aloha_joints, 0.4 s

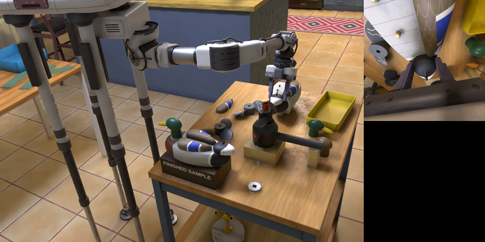R joints 25 98 -100 93 94 -100 -10, 730 116 931, -8 -34 -94, 98 -22 0, 48. Torso joints 673. Base. Camera 805 -1153 1635, -31 79 -53, 95 30 -11
[0.437, 1.710, -1.742, 1.630, 1.639, -1.749, -0.180, 0.43, 0.673, 0.000, 0.000, 0.000]

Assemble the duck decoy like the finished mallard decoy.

[0.441, 1.717, -1.745, 1.634, 1.652, -1.742, -0.182, 0.58, 0.672, 0.000, 0.000, 0.000]
